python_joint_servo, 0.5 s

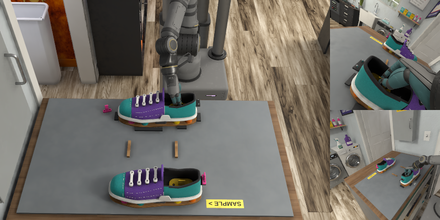R joints 5 -22 -15 135 30 34 -29, 395 -42 949, 7 27 -96, 99 -12 4, 0, tips 13 36 104, 14 44 105, 6 38 53. Torso joints 438. Base. Camera 1362 -111 1997, -67 1 -75, 1 100 1
arm.servo_j([0.092, -0.379, -0.258, 2.352, 0.515, 0.587, -0.504])
arm.gripper.move(0.000)
arm.move_thumb(0.013, 0.036, 0.104)
arm.move_index(0.014, 0.044, 0.105)
arm.move_middle(0.006, 0.038, 0.053)
torso.move(0.438)
base.move(0.000, 0.000, 0.000)

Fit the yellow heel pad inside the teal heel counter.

arm.servo_j([0.102, -0.386, -0.248, 2.340, 0.496, 0.611, -0.483])
arm.move_thumb(0.018, 0.067, 0.085)
arm.move_index(0.021, 0.013, 0.085)
